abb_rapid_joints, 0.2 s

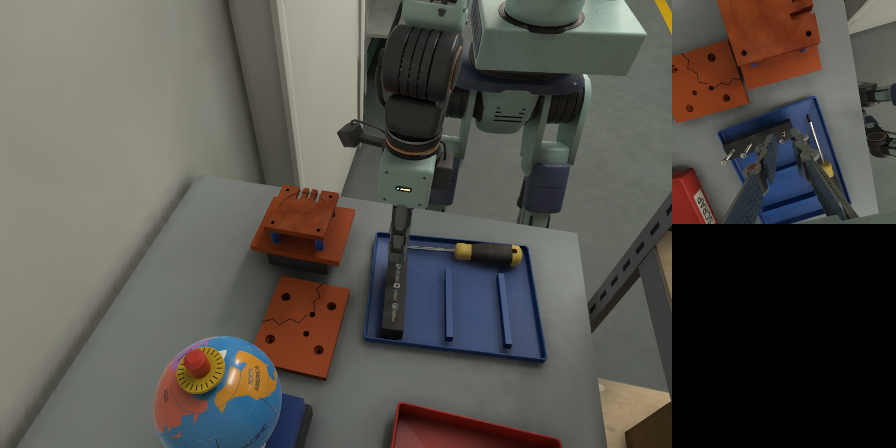R joints 36 42 13 101 -15 38 81, 485 -224 82, 1 -1 -100, -99 10 -1, 22. Torso joints 396. Base. Camera 902 -241 589, -65 -12 -75, -14 99 -3
MoveAbsJ [36.3,42.3,13.4,100.8,-14.9,38.1,81.4], vmax, fine, tool0;
g_MoveTo 21.8;
Set_torso [396.1];
Set_base [0.0,0.0,0.0];

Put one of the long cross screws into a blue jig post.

MoveAbsJ [36.9,42.3,13.8,100.8,-14.6,38.0,80.8], vmax, fine, tool0;
g_MoveTo 0.0;
Set_base [-0.1,0.0,0.0];
